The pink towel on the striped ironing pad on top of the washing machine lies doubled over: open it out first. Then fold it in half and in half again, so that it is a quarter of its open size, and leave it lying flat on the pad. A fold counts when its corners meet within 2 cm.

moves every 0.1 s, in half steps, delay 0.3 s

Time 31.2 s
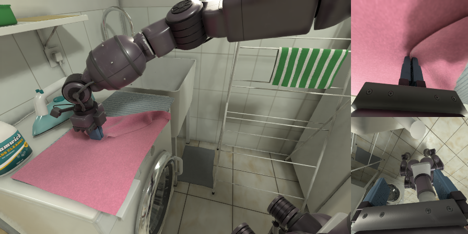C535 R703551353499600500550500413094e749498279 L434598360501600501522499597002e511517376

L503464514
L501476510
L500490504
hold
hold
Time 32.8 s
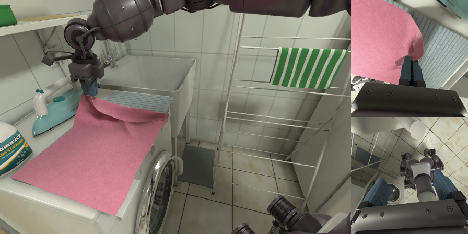C535 R703551353499600500550500413094e749498279 L430565381483598504506497600002e520495396

L488554569507488513500
L493568551507490511500
L493576539505492510500
L495580535505492510500
L495578533505492510500
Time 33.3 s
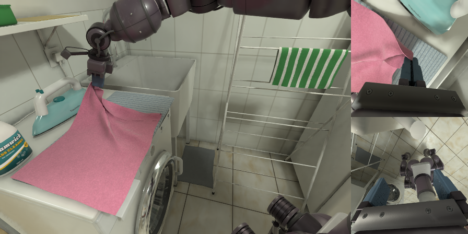C535 R703551353499600500550500413094e749498279 L426570404467594507492490599002e524498401

L493568533505494508500
L491552535505496506500
L489532535505496506500
L489518533505496506512
L494510523
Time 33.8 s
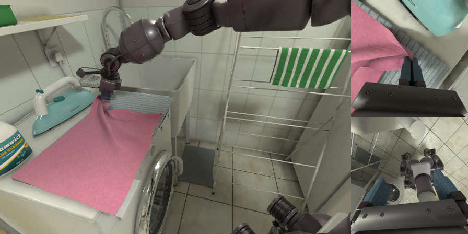C535 R703551353499600500550500413094e749498279 L425590414459591508485485598002e522513397

hold
hold
L500498498500500500507
L500498496
L501498492500500500507
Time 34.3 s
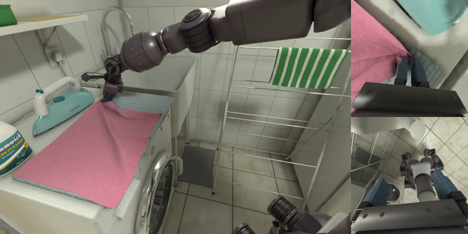C535 R703551353499600500550500413094e749498279 L423596421456589509483482597014e520522390

L503496490
L503494492
L503494490
hold
L497496516501500506500
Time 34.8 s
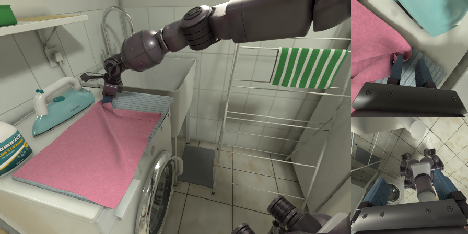C535 R703551353499600500550500413094e749498279 L423595419456589509483482597028e521520392

L493498537501500514500
L492498549504500518500
L494492549504500518500
L495468537503500514500
L500446520
